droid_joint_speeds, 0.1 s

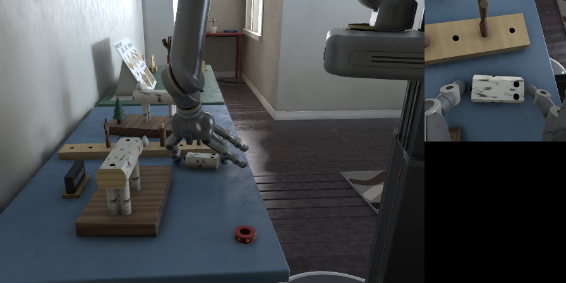R joints 0 61 24 115 117 -55 94, 473 45 30, 1 -43 -90, -99 -13 5, 113, tips 0 -69 176, 30 124 157, 0 67 178, -30 125 157. Torso joints 902. Camera 164 927 438, 28 -89 -36, -96 -30 0

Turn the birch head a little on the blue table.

[0.00, 0.00, 0.00, 0.00, 0.00, 0.00, 0.00, 0.30, 0.000, 0.080, 0.004, 0.000, 0.000, 0.000, 0.000, -0.044, 0.000, 0.000, 0.000, 0.000, 0.000]
